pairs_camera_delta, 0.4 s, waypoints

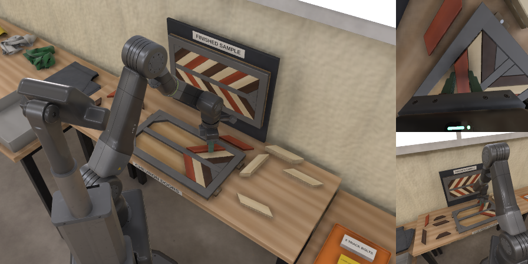R 50 58 1483, 1 71 70, 14 69 -71, 30. Base. Camera 1124, -1 -71 -70

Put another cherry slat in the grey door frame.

position x=+3 y=+4 z=+2 grip=+15 | base forward=+0 left=+0 turn_left=+0.0
